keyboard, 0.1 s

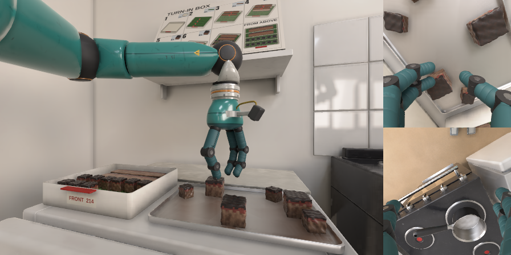R 351 -160 -34, 0 100 0, -69 0 72, 126, tips 0 -75 146, 12 74 147, -12 74 147. L 70 90 397, 0 100 -1, -76 -1 -65, 33, tips 0 25 145, 12 -24 146, -12 -24 146. Base. Head 46 0. Camera 1008, 0 0 100, 100 0 0

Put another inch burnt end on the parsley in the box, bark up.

L> d26 w1 e3
